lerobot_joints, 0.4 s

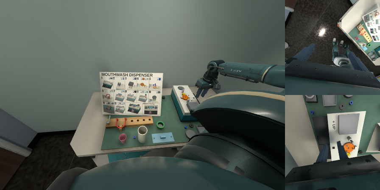R joints 72 104 -89 86 -84 74 6, 265 -643 186, 0 0 -100, 41 91 0, 30. L joints -16 146 43 76 142 -110 26, 392 278 620, 0 0 -100, 0 -100 0, 110. Torso joints 485. Base. Head -35 42. Camera 98 -48 620, 61 -43 -67, -57 -82 0
{"right_j1.pos": 71.7, "right_j2.pos": 103.9, "right_j3.pos": -89.0, "right_j4.pos": 86.4, "right_j5.pos": -84.3, "right_j6.pos": 73.8, "right_j7.pos": 5.9, "right_grip.pos": 27, "left_j1.pos": -16.4, "left_j2.pos": 146.3, "left_j3.pos": 42.9, "left_j4.pos": 76.1, "left_j5.pos": 141.7, "left_j6.pos": -110.0, "left_j7.pos": 26.3, "left_grip.pos": 100, "t1.pos": 485.1, "forward.pos": 0.0, "left.pos": 0.0, "turn_left.pos": 0.0, "pan.pos": -35.0, "tilt.pos": 42.0}

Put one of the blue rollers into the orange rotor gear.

{"right_j1.pos": 73.0, "right_j2.pos": 115.0, "right_j3.pos": -98.9, "right_j4.pos": 91.7, "right_j5.pos": -82.9, "right_j6.pos": 65.5, "right_j7.pos": -8.9, "right_grip.pos": 27, "left_j1.pos": -16.4, "left_j2.pos": 146.3, "left_j3.pos": 42.9, "left_j4.pos": 76.2, "left_j5.pos": 141.7, "left_j6.pos": -109.9, "left_j7.pos": 26.4, "left_grip.pos": 100, "t1.pos": 485.5, "forward.pos": 0.1, "left.pos": 0.0, "turn_left.pos": 0.0, "pan.pos": -34.9, "tilt.pos": 42.0}
